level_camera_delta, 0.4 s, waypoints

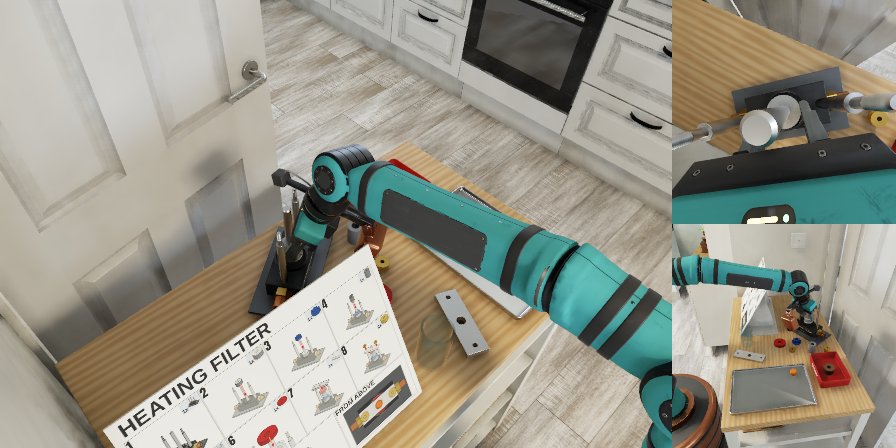R -83 800 652, -43 90 8, 19 0 98, 43. Camera 893, 0 75 66, 100 0 0

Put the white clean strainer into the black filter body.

R500517500500500500487
